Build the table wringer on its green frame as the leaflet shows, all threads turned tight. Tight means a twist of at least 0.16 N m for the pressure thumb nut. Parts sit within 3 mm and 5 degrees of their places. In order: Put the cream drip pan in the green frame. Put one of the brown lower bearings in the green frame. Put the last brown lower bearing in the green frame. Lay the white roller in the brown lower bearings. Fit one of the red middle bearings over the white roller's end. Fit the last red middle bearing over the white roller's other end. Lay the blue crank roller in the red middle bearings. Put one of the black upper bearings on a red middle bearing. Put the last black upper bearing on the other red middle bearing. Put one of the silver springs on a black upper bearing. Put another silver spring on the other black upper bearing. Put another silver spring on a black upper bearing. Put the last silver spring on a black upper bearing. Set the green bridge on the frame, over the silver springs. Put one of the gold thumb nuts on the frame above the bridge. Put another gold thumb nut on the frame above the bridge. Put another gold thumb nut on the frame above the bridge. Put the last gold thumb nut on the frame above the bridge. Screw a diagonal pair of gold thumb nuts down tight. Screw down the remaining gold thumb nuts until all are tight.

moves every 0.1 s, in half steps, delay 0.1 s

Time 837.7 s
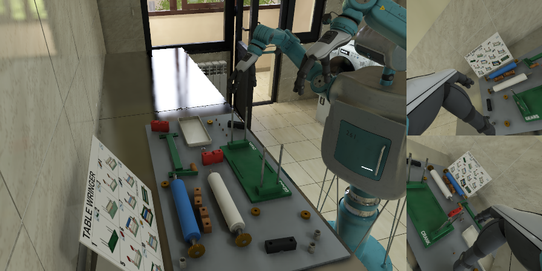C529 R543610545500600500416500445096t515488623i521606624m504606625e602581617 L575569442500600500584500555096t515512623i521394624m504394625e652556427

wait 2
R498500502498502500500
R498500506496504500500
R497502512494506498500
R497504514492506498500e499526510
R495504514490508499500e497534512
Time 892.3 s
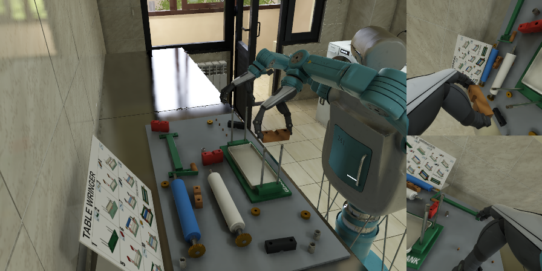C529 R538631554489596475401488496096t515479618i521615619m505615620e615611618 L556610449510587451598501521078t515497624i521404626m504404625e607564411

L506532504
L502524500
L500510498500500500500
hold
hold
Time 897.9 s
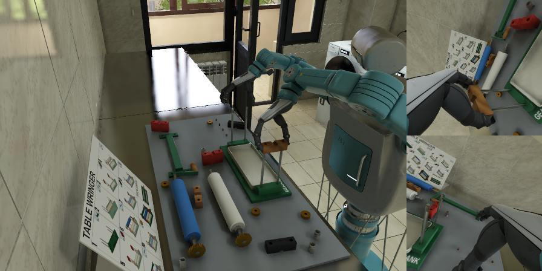C529 R538631554489596475401488496096t515479618i521615619m505615620e615611618 L556622454513586451597500525078t516497625i520404626m503404625e603568418

hold
Lt501464495m501512499
hold
L500498500
L500498500502498498500
L500500498
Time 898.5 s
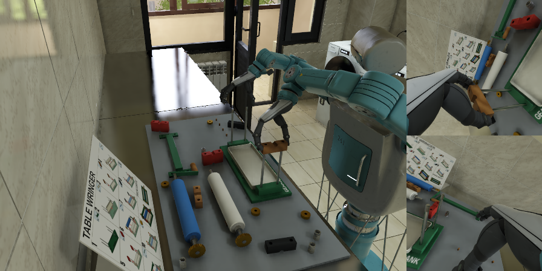C529 R538630554489596475401488496096t515479618i521615619m505615620e615611618 L556622454513586451597500525077t517497625i521404626m504404625e603568417

L500506498t500465496
L500508500
L500506500
hold
hold
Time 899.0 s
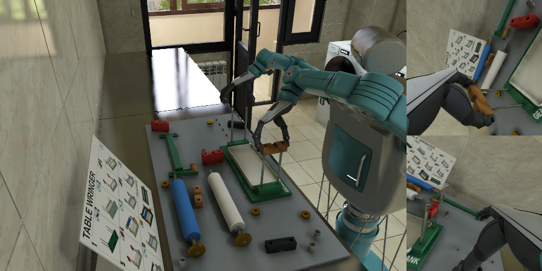C529 R538631554489596475401488496096t515479618i521615619m505615620e615611618 L556624454514586451597499525078t516497625i521404626m504404625e602568417

L500524500
L500548500
L500564500
L500570500
L500574500e480532505
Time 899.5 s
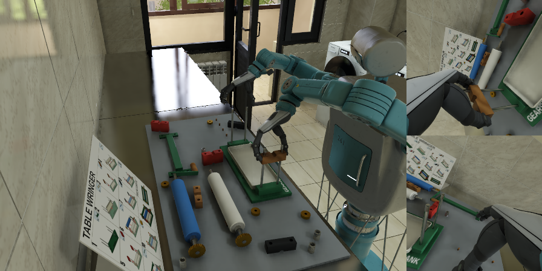C529 R538631554489596475401488496096t515479618i521615619m505615620e615611618 L556632454514586451597499525078t516497625i521404626m504404625e600572417

L500574500e482530507
L500574500e482532507
L500572500
L500562500t500465496m501513500e482540501
L500546500e486534499
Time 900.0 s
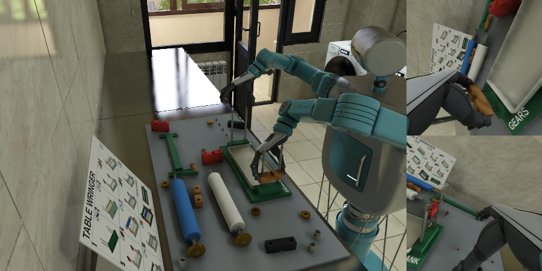C529 R538630554489596475401488496096t515479618i521615619m505615620e615611618 L556653454514586451597499525078t516497625i521404626m504404625e595581419

L500524500
L500508500
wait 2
Lt501473498i500518501m500510500
Lt500491500i500506501m500503500
Lt500501500i500499500m500499500
Lt500501500i500499500m500499500
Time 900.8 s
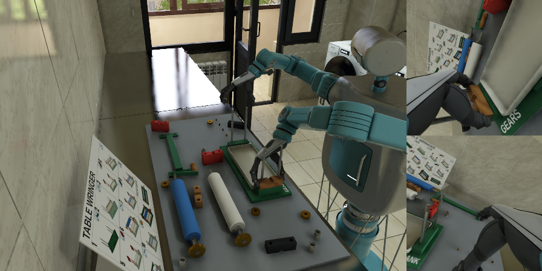C529 R538631554489596475401488496096t515479618i521615619m505615620e615611618 L556658454514586451597499525079t514497624i521404626m504403625e593586419

Lt500501500i500498500m500498500
Lt500501500i500498500m500498500
Lt500506500i500495499m500495500
Lt501509500i500494499m500494500
Lm500497500
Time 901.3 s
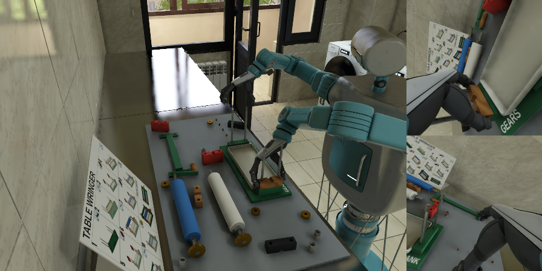C529 R538631554489596475401488496096t515479618i521615619m505615620e615611618 L556658454514586451597499525087t514502624i521400625m504400625e593586419

Li500499500m500501500
Li500502501
Lt500499500i500503501
hold
hold
hold
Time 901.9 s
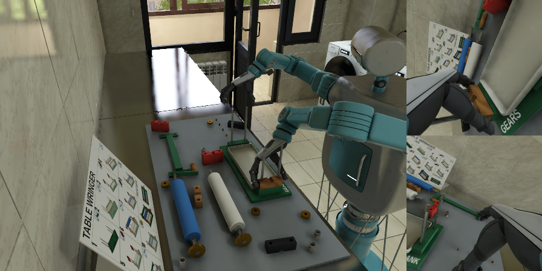C529 R538631554489596475401488496096t515479618i521615619m505615620e615611618 L556658454514586451597499525095t515508624i521398625m504398625e593586419

L499484510e498506498
L495464520e496510500
L493442526e496510502
L491426526e498502506
L495414518e504486506
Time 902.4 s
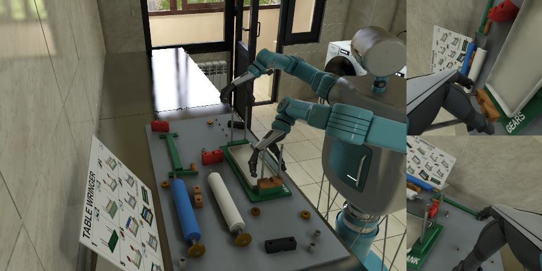C529 R538631554489596475401488496096t515479618i521615619m505615620e615611618 L555649458514586452597499525095t515508624i521398625m504398625e592587419

L498406508e512464507
L500402502e520452501
L500404500e522450505
L500410500e529442511
L500420500e529446513
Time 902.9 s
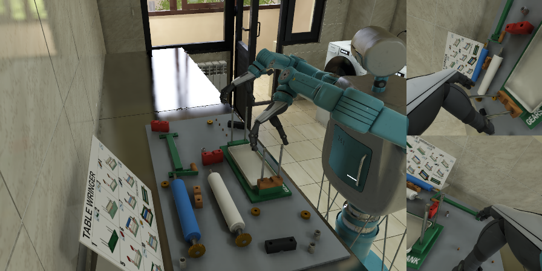C529 R538631554489596475401488496096t515479618i521615619m505615620e615611618 L554624460514586452597499525095t515508624i521398625m504398625e596578420

L500440500e520464509
L498460500e512480505
L498480500
hold
hold
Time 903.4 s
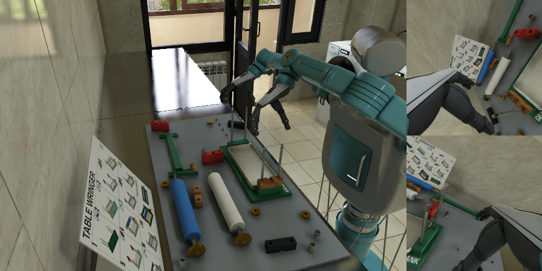C529 R538631554489596475401488496096t515479618i521615619m505615620e615611618 L554612460514586452597499525095t515508624i521398625m504398625e601570422

hold
B500497500
B500487500
B500474500
B500461500
B500451499
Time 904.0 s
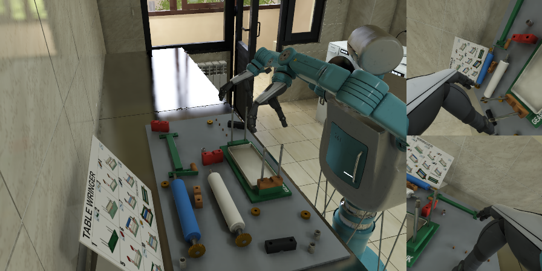C529 R536630561489596475401488496096t515479618i521615619m505615620e614611623 L553612467514586452597499525095t515508624i521398625m504398625e599570428

B500444499
B500440500
B499439500
B499442500
B500448499
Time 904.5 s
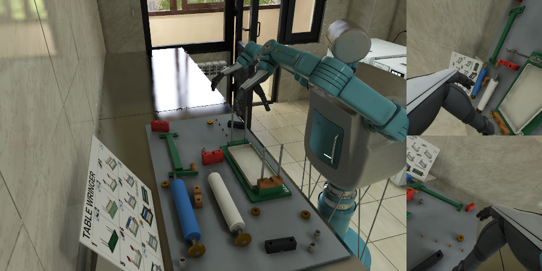C529 R528631592489596475401488496096t515479618i521615619m505615620e607611653 L545612498514586451597499525095t515508624i521398625m504398625e592570457

B500456499
B500467500
B500480500
hold
hold
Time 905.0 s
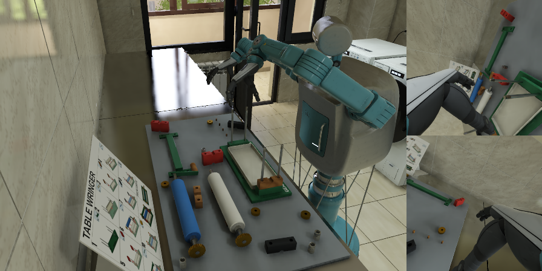C529 R524631611489596475401488496096t515479618i521615619m505615620e601611674 L540612517514586451597499525095t515508624i521398625m504398625e586570479

hold
hold
hold
hold
hold
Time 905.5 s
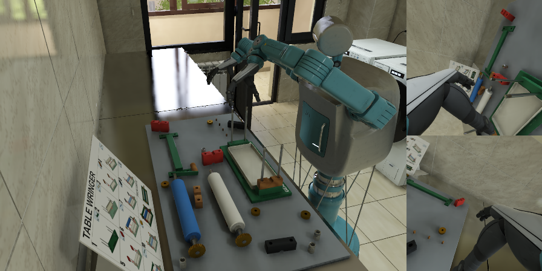C529 R524631610489596475401488496096t515479618i521615619m505615620e602611674 L540612516514586451597499525095t515508624i521398625m504398625e586570479

hold
hold
hold
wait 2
L489506483500502500500t500502500i500498500m500497500e505494488
L476514465500504500500t500503499i500498499e511490473
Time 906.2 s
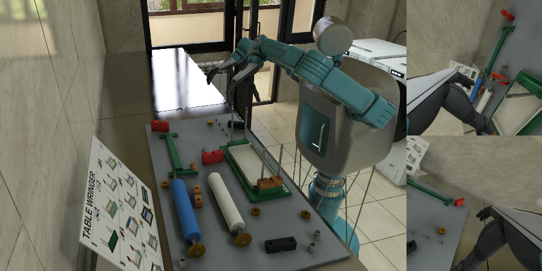C529 R524631610489596475401488496096t515479618i521615619m505615620e602611674 L540612516514586451597499525095t515508624i521398625m504398625e586570479

L472518451500516500500e510496453
L469520447500530500500
L467522444500536500500
L465522442500538500500
L465522442500538500500
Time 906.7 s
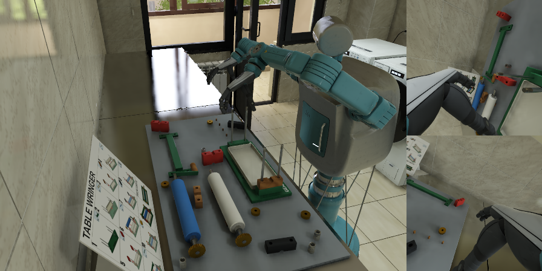C529 R524631610489596475401488496096t515479618i521615619m505615620e602611674 L532617504505586450600499507096t515511623i521400626m504395625e588570465

L465524442502540502500
L465524442502540502500
L467522442500538500500
L465522442500538500500
L465522442500538500500
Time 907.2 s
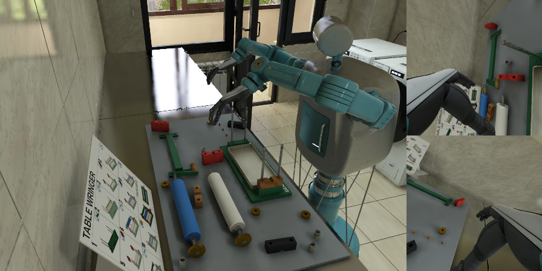C529 R524631610489596475401488496096t515479618i521615619m505615620e602611674 L522623489486586452596499471096t515511623i521400626m504395625e593579445

L465522440500538500500
L465522440500538500500
L465524440500538502500
L465524440500540500500
L465522440500540500500
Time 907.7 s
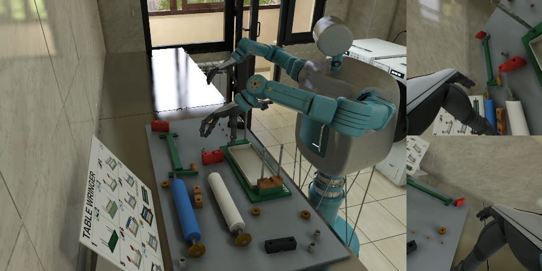C529 R524631610489596475401488496096t515479618i521615619m505615620e602611674 L512629473470586460580499440096t515511623i521400626m504395625e600590431

L463522440500538500500
L465528440500538500500
L465532442500540502500
L467538446500540502500
L471546449498540500500
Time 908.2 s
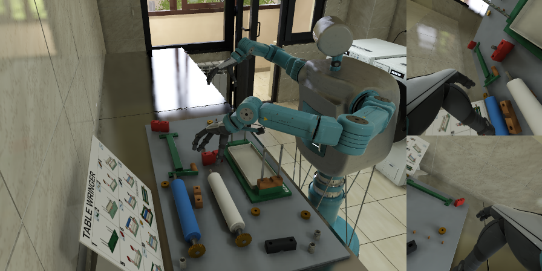C529 R524631610489596475401488496096t515479618i521615619m505615620e602611674 L502636458458587473554500416096t515511623i521400626m504395625e600601427

L474554457498540500500
L478560465498538502500
L485562475498536502500
L491560482498532500500
L498552492500520500500
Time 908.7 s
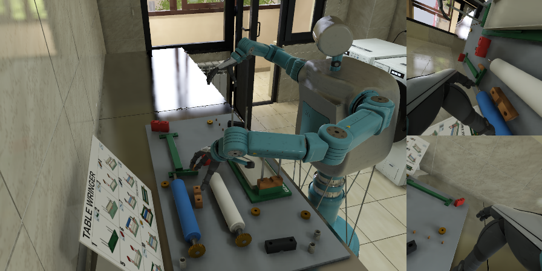C529 R524631610489596475401488496096t515479618i521615619m505615620e602611674 L496650448451587490521500402096t515511623i521400626m504395625e591613435

L500540496500508500500
L500522498498502500500
hold
hold
L500500498
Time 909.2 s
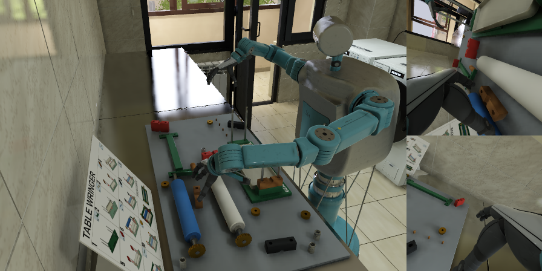C529 R524631610489596475401488496096t515479618i521615619m505615620e602611674 L495659447450587494511500401096t515511623i521400626m504395625e587616441

hold
hold
hold
L502518496
L504536492
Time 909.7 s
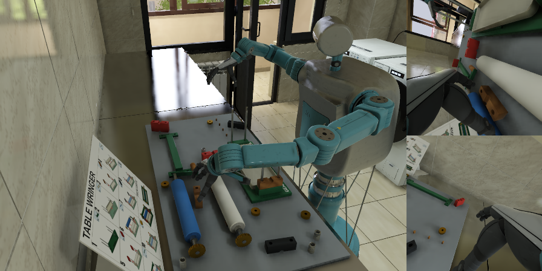C529 R524631610489596475401488496096t515479618i521615619m505615620e602611674 L495659447450587494511500401096t515511623i521400626m504395625e587616441

L504544492
L502538498
L500522500500500502500i500495499
L500508500
hold
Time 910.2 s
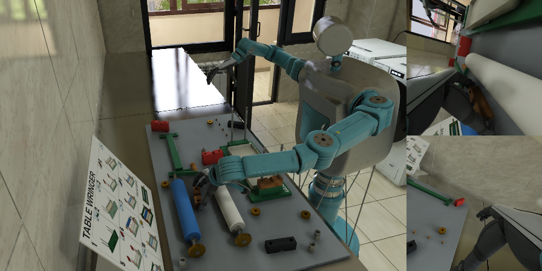C529 R524631610489596475401488496096t515479618i521615619m505615620e602611674 L496668446450586494511500401096t515511623i521397625m504395625e587621441

Lt500492501i500504500m500503500
Lt500487501i500510501m500508500
Lt500485501i500514501m500512500
Lt500494500i500512500m500512500
Lt500494501i500503501m500501500
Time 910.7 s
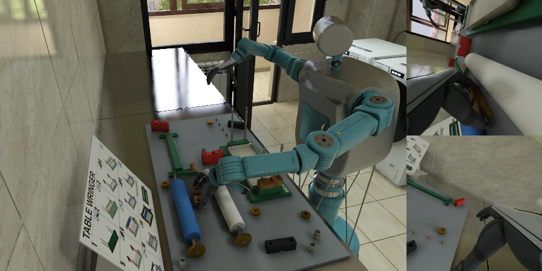C529 R524631610489596475401488496096t515479618i521615619m505615620e602611674 L496668446450586494511500401080t515500624i521405625m504404625e588621441

Lt500479500i500510501m500502500
Lt501464498i499518501m500506500
Lt502462496i499524500m500511500
Li499526500m500513500
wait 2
L500478502t502463495
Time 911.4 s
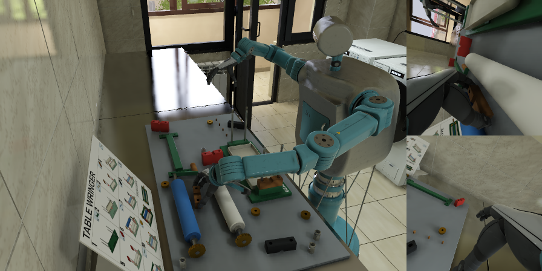C529 R524631610489596475401488496096t515479618i521615619m505615620e602611674 L496668446450586494511500401078t515497625i521405625m504404625e588621441

L498456508500496500500e509474484
L497440524500482500500
L496436540500470500500
L497438552500464500500
L495440560502462500500
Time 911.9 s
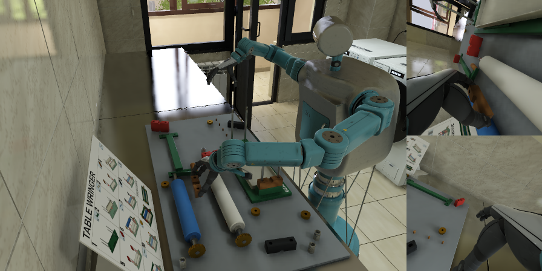C529 R524631610489596475401488496096t515479618i521615619m505615620e602611674 L495658449451586490520500402078t515497625i521405625m504404626e592615435

L493444568502460500500
L496448570502460500500e498440508
L502450572502462500500e495434516
L510452572502462500500
L518454571502460500500
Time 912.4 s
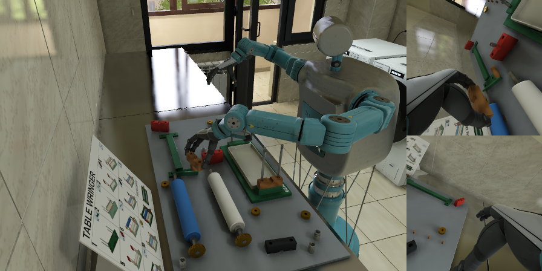C529 R524631610489596475401488496096t515479618i521615619m505615620e601611674 L495642467458586472556500417078t515497625i521405625m504404626e593601434

L526456569502460500500
L531458566502460500500
L535460566502460500500
L541462564502460500500
L545464564500460500500e489450555
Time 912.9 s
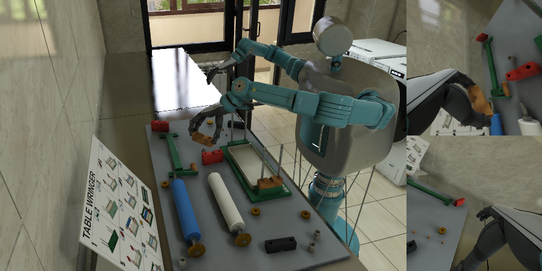C529 R524631610489596475401488496096t515479618i521615619m505615620e601611674 L502631485470586459581500442078t515497625i521405625m504404626e591586443

L547466562500460498500e489452561
L549468560502460498500e491456563
L551472557502460500500e493460564
L551470557500460500500
L553470557500462500500
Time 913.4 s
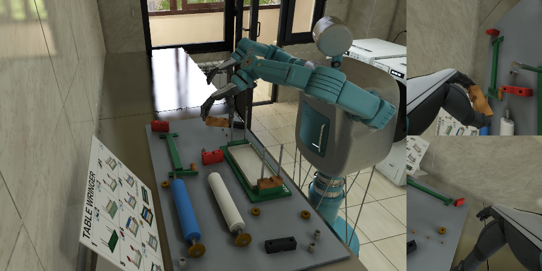C529 R524631610489596475401488496096t515479618i521615619m505615620e601611674 L516622501487587452597501475078t515497625i521405625m504404626e588574458

L553470555500462500500
L553472555500460500500
L553474555500462498500
L549480552500466498500e493500562
L542490544500470500500
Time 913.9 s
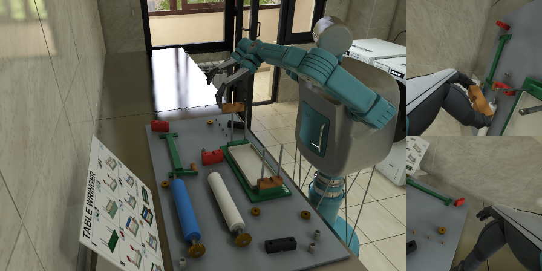C529 R524631610489596475401488496096t515479618i521615619m505615620e601611674 L531614515505587450599500511078t515497625i521405625m504404626e588568478

L532504530500482500500
L519512519
L508512510
hold
hold
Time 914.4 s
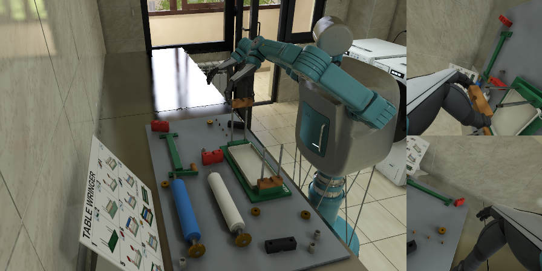C529 R524631610489596475401488496096t515479618i521615619m505615620e601611674 L538615523512587452597500524078t515497625i521405625m504404626e587569486

hold
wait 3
L500500502500498500500
L498502506
L499504510498500500500
L499504512498500500500
